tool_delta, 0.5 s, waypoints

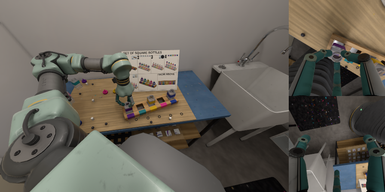R 520 280 -42, 0 100 0, -84 0 54, 142, tips 0 -82 147, 71 41 147, -71 41 147. L -100 438 351, -1 100 -4, 26 4 97, 27, tips 0 20 146, 19 -11 147, -20 -11 146. Base. Head 32 47. Camera 558, 0 73 68, 100 0 0

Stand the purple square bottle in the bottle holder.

R500500500500500500500 L501500502500500500486t500503500i500500498m500500499 B500500500
